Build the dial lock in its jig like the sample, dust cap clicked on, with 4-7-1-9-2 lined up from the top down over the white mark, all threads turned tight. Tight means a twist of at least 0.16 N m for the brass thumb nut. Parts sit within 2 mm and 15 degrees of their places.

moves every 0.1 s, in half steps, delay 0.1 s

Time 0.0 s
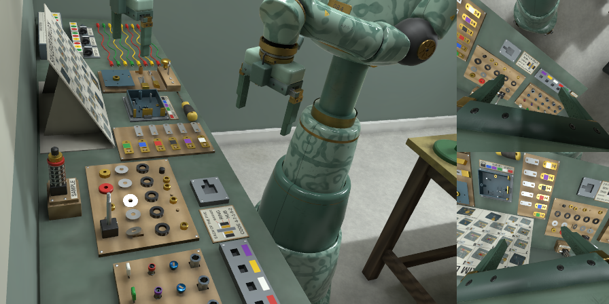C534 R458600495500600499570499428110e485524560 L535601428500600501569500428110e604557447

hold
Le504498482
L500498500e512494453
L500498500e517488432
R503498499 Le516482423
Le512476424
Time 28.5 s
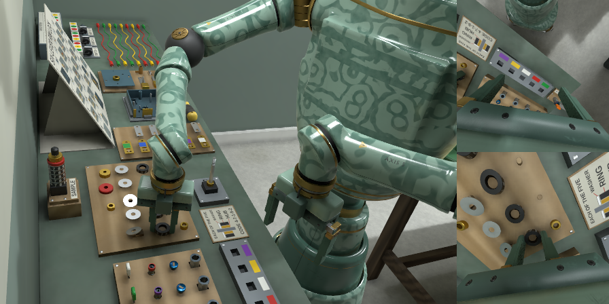C534 R492669413500600500600500501032e491590481 L554638382500600501570501428110e615571345

R520428533500542500500
R530428547500558500500
R535436557501570498500
R538448560501576498500
R540456563501578498500
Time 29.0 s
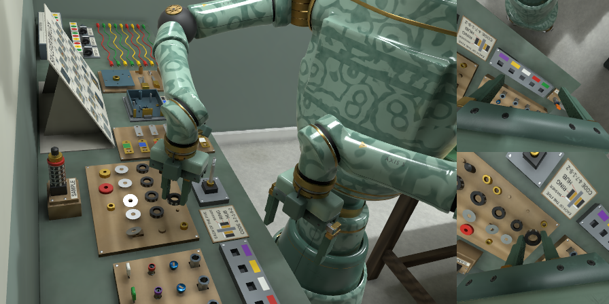C534 R498652421499600499593500463032e485580491 L554638382500600501570501428110e615571345

R543462566501578498500
R545464571502576501500
R549468579502572501500
R552474582501564498500
R547486572501540498500
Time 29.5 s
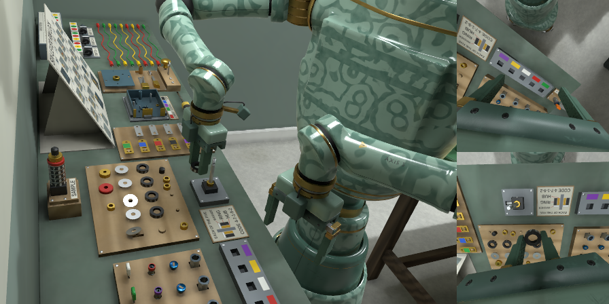C534 R509641439499600500549500413032e482572505 L554638382500600501570501428110e615571345

R537496557
R523504536503504499500
R511508517
R504506506
hold
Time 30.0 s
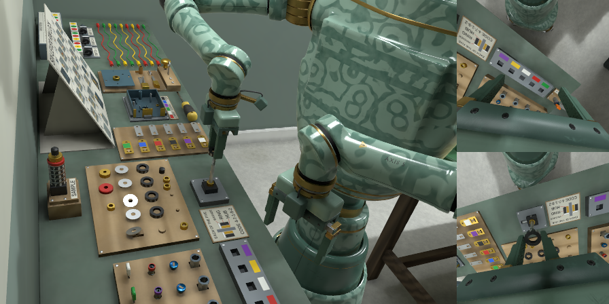C534 R517640451500600500532500405032e482570513 L554638382500600501570501428110e615571345

R501500503
hold
R502502501
R500518500
R500538500
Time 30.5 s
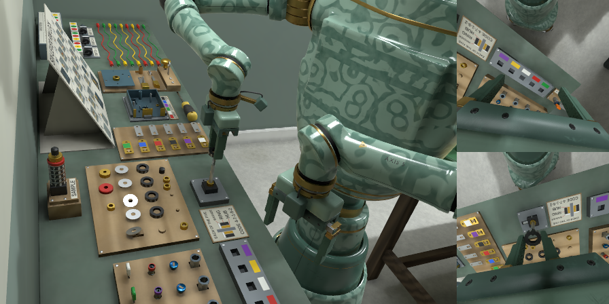C534 R517641452500600500532500405032e482571513 L554638382500600501570501428110e615571345

R500560500
R500572500
R499572502
R499560502
R502542501
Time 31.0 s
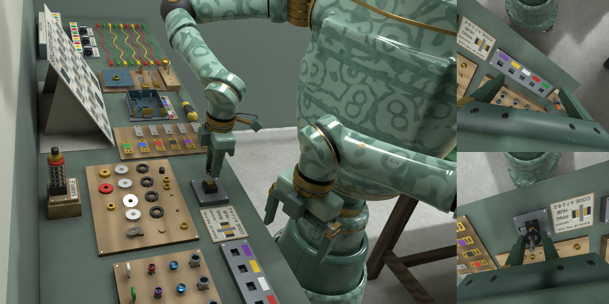C534 R517656451500600501532501405032e484579512 L554638382500600501570501428110e615571345

R502528501
R500518500
R500514500
R500508500
R502504501499500502530
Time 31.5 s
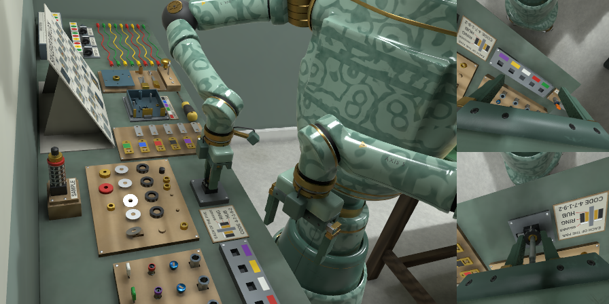C534 R517664452500600500532500405032e485583511 L554638382500600501570501428110e615571345

hold
hold
R500498500
hold
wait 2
R482492491
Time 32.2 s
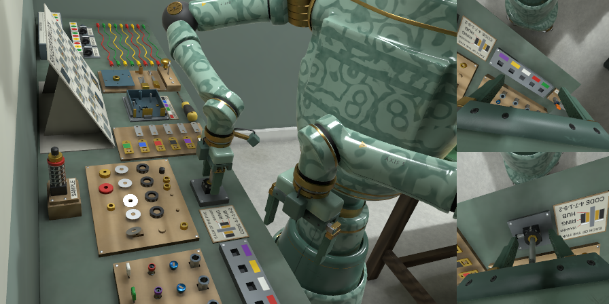C534 R517665451499600500532500405062e486584511 L554638382500600501570501428110e615571345

R462484480500498500500
R437478463500490500500
R420478449501478498485
R410480437501456498500
R409484432500436500500
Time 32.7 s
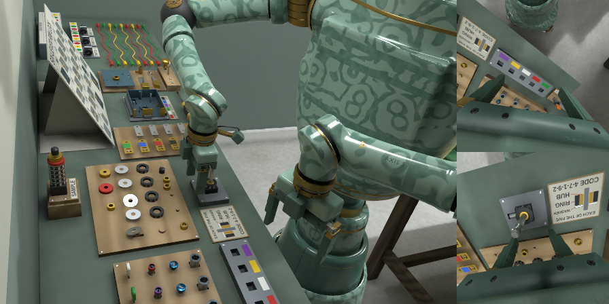C534 R505661444500600500539500408060e484580509 L554638382500600501570501428110e615571345

R409488428500424500500
R411494428500426500500e502498439
R419504434500444500500
R433510445499464502500
R456514463499482502500
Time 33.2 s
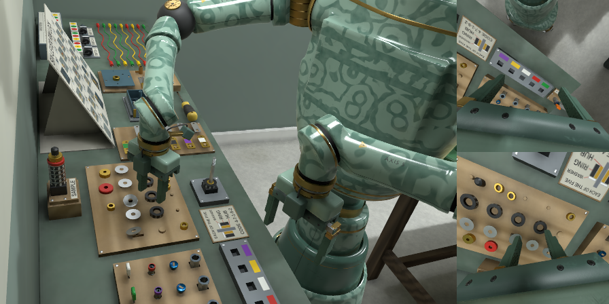C534 R481659426501600501583500445047e484580494 L554638382500600501570501428110e615571345

R475516481
R492514493
R499508497
R500504500
hold
